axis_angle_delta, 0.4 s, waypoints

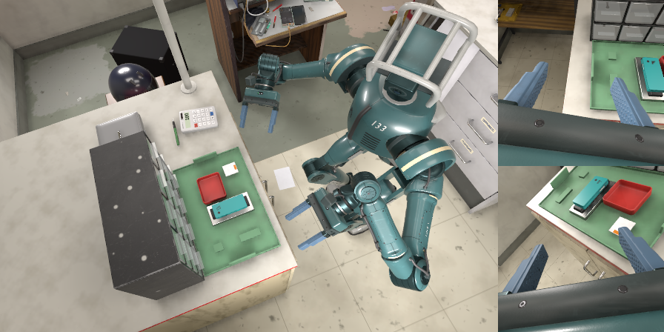R 466 -109 158, 51 71 -49, 76 -64 -13, 90. L 497 274 214, 87 6 -50, -4 -98 -19, 80. Base. Camera 640 474 1067, -10 -45 -89, -93 35 -7

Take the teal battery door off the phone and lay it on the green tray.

right position: 7.2 -0.2 -2.4; rotation: -0.24 0.18 -0.95 26.9
left position: 5.7 -12.7 -5.3; rotation: -0.72 0.66 0.21 8.6
base: 0.0 0.0 0.0
